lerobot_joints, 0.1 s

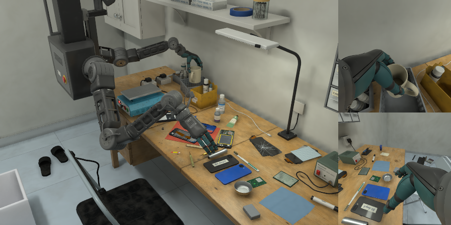R joints -17 38 70 109 25 -90 59, 259 -785 186, 47 -5 -88, -13 -99 -1, 96, tips 15 -12 123, 21 106 124, 4 106 125, -13 107 122. L joints 65 0 -39 50 41 -61 36, 747 -45 155, -3 -47 -88, -100 6 0, 71, tips 15 0 125, 21 -86 126, 4 -87 125, -13 -83 122. Torso joints 248. Camera -446 -1653 929, 46 75 -48, 85 -53 -3
{"right_j1.pos": -17.1, "right_j2.pos": 37.8, "right_j3.pos": 70.4, "right_j4.pos": 109.5, "right_j5.pos": 24.9, "right_j6.pos": -90.3, "right_j7.pos": 58.7, "right_grip.pos": 100, "right_thumb_x.pos": 15.0, "right_thumb_y.pos": -12.0, "right_thumb_z.pos": 123.1, "right_index_x.pos": 21.1, "right_index_y.pos": 105.7, "right_index_z.pos": 124.2, "right_middle_x.pos": 3.9, "right_middle_y.pos": 106.3, "right_middle_z.pos": 125.3, "right_ring_x.pos": -12.5, "right_ring_y.pos": 106.7, "right_ring_z.pos": 121.6, "left_j1.pos": 65.2, "left_j2.pos": -0.2, "left_j3.pos": -39.3, "left_j4.pos": 50.4, "left_j5.pos": 40.9, "left_j6.pos": -60.9, "left_j7.pos": 36.3, "left_grip.pos": 74, "left_thumb_x.pos": 15.1, "left_thumb_y.pos": -0.3, "left_thumb_z.pos": 125.3, "left_index_x.pos": 20.9, "left_index_y.pos": -85.5, "left_index_z.pos": 125.7, "left_middle_x.pos": 3.8, "left_middle_y.pos": -87.0, "left_middle_z.pos": 125.4, "left_ring_x.pos": -12.8, "left_ring_y.pos": -82.6, "left_ring_z.pos": 121.8, "t1.pos": 247.9}

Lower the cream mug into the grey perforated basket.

{"right_j1.pos": -17.1, "right_j2.pos": 37.9, "right_j3.pos": 70.4, "right_j4.pos": 109.5, "right_j5.pos": 24.9, "right_j6.pos": -90.3, "right_j7.pos": 58.7, "right_grip.pos": 100, "right_thumb_x.pos": 14.9, "right_thumb_y.pos": -12.0, "right_thumb_z.pos": 123.1, "right_index_x.pos": 21.1, "right_index_y.pos": 105.6, "right_index_z.pos": 124.3, "right_middle_x.pos": 3.9, "right_middle_y.pos": 106.3, "right_middle_z.pos": 125.3, "right_ring_x.pos": -12.6, "right_ring_y.pos": 106.7, "right_ring_z.pos": 121.6, "left_j1.pos": 62.9, "left_j2.pos": -0.5, "left_j3.pos": -39.6, "left_j4.pos": 49.0, "left_j5.pos": 40.3, "left_j6.pos": -57.8, "left_j7.pos": 35.1, "left_grip.pos": 58, "left_thumb_x.pos": 16.3, "left_thumb_y.pos": -32.3, "left_thumb_z.pos": 124.3, "left_index_x.pos": 20.4, "left_index_y.pos": -65.0, "left_index_z.pos": 123.7, "left_middle_x.pos": 4.0, "left_middle_y.pos": -74.3, "left_middle_z.pos": 123.2, "left_ring_x.pos": -12.1, "left_ring_y.pos": -79.3, "left_ring_z.pos": 121.7, "t1.pos": 248.1}
